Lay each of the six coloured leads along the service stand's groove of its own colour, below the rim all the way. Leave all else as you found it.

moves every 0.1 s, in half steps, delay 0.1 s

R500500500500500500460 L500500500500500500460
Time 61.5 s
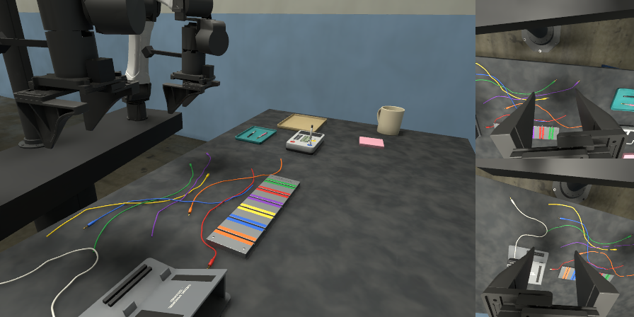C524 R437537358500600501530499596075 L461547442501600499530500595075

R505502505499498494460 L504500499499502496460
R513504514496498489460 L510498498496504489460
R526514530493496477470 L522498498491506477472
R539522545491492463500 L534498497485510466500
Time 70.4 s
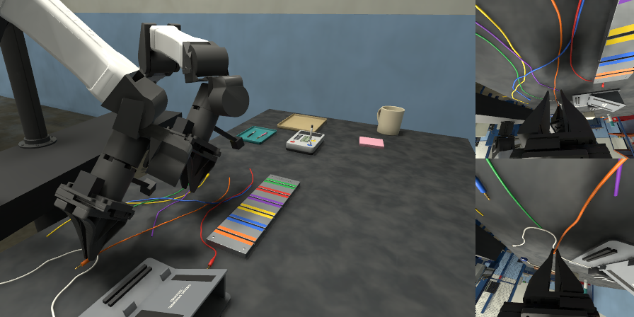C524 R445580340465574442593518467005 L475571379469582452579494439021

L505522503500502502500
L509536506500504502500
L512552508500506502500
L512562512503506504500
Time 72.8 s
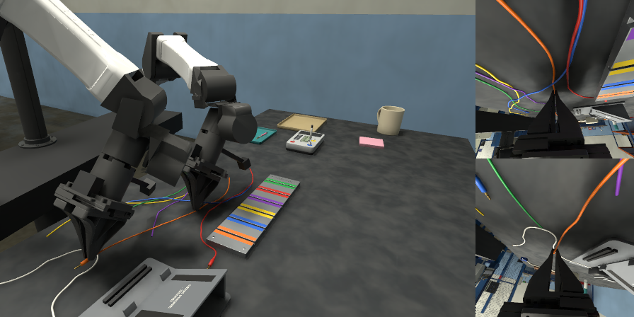C524 R445580340465574442593518467005 L478583379467581452576493436002

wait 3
R509494504500498500500 L502512512504498501500
R516492511500496500500 L505496517502494502500
R527488521500492500500 L509484535502490502500
R535490534500486500500 L515474558504482501500
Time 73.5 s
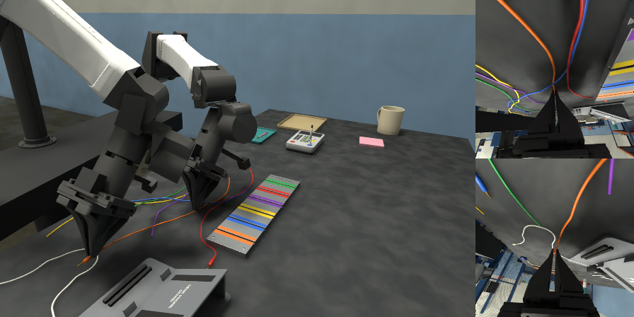C524 R447578341466574442593518468005 L479583380468581451577493437002

R552490549498478500500 L524466581502474502500
R569490560498472500500 L530460592500466500500
R582490567498466500500 L530462600498460500500
R589490572498464498500 L525472605498454502500
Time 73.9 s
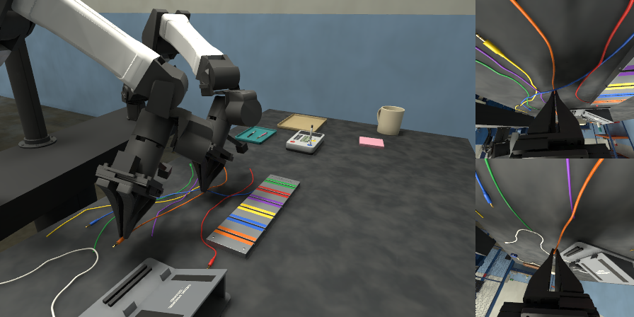C524 R458576350476574437597516482005 L482580396474582449588497452002

R595494571498460498500 L516484605499450504500
R599496566498456498500 L509492598500448508500
R603500559498452498500 L500492584498442509500
R606502553497448496500 L492490563496438509500
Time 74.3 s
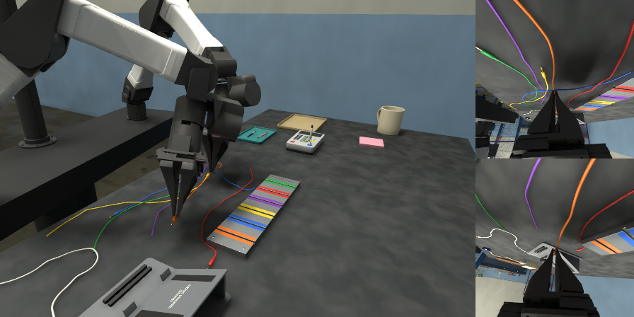C524 R478574364496575434599513508005 L485577416488581442599502483002

R608506540499446496500 L480488532494432509500
R607506526499442496500 L467486500492428510500
R598504509501440496500 L461488465490426510500
R586500491503440495500 L457492437488426512500
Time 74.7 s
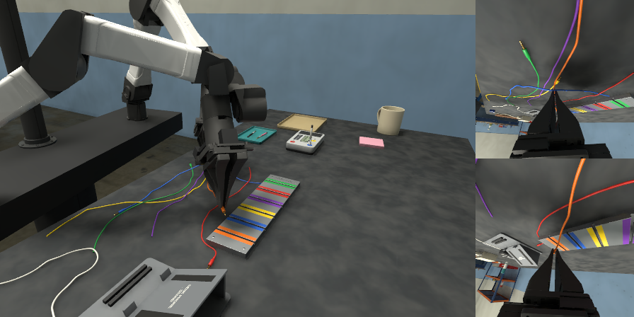C524 R498573370523575437590509544005 L480577421510579440595510529002

R574502471503446495500 L454498409488432512500
R565496455503452493500 L451504393488438512500
R558486444504458489500 L448512388492448512500
R556478440506464487500 L448516388496456513500
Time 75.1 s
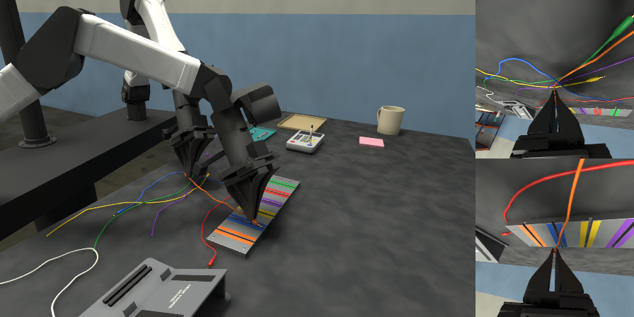C524 R511577365544575451569508572005 L470577403530577444572521566002

R551474437503468485500 L448516392498462511500
R547474436501474484500 L449520406502468512500
R538476444499482486500 L455528435506478511500
R532476455499488486500 L460532463510486510500
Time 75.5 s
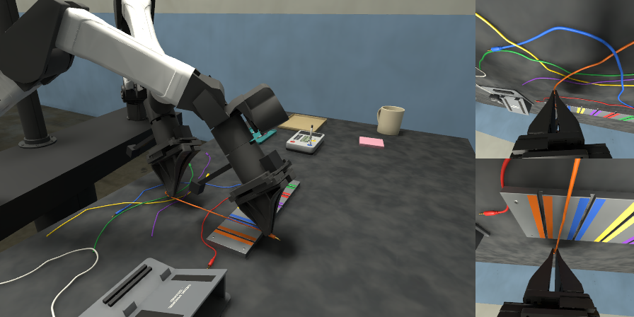C524 R517578357554575463552504585005 L465576383540575447553528580002

R529472470 L466534490
hold
R527468482
hold
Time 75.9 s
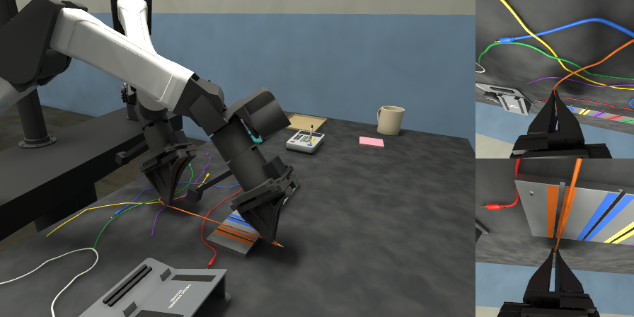C524 R518579353556576467547503588005 L464576376544575450546529584002

L470528514
hold
hold
hold
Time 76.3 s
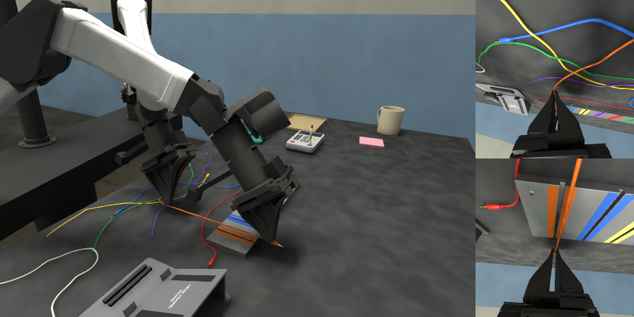C524 R518579353556576467547503588005 L464576376544575450546529584002

hold
hold
hold
hold
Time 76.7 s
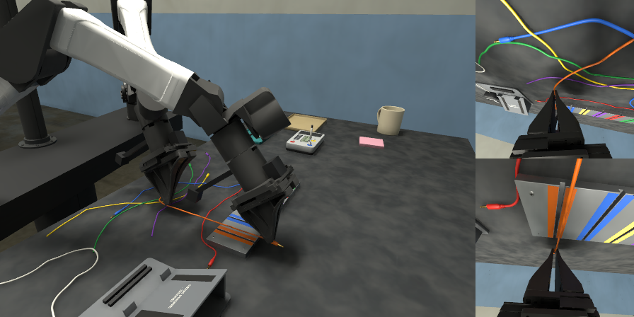C524 R518579353556576467547503588005 L464576376544575450546529584002

R525470481 L469528510510506508500
R524474479 L471528508508506509500
R524476477 L471532506
R524478477 L469536506
